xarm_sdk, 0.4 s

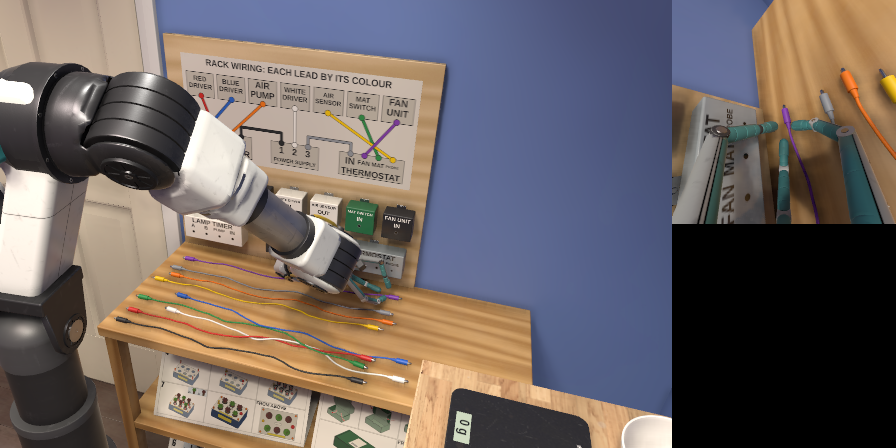R 642 -475 772, 36 -65 -67, -32 58 -74, 24, tips 0 -17 199, 17 10 199, -16 9 199. Base. Camera -521 -507 1629, 86 12 -50, 17 -99 4
arm.set_servo_cartesian([641.6, -474.6, 771.9, -131.9, 0.0, -151.0])
arm.set_gripper_position(116)
arm.move_thumb(0.0, -17.2, 199.4)
arm.move_index(16.9, 9.8, 199.1)
arm.move_middle(-15.8, 8.8, 199.2)
base.move(0.0, 0.0, 0.0)

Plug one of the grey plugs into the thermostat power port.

arm.set_servo_cartesian([643.5, -476.3, 762.0, -131.9, -0.1, -151.1])
arm.set_gripper_position(51)
arm.move_thumb(0.0, -8.9, 199.4)
arm.move_index(11.1, 7.0, 199.8)
arm.move_middle(-9.1, 5.6, 200.0)
base.move(0.1, 0.1, 0.0)
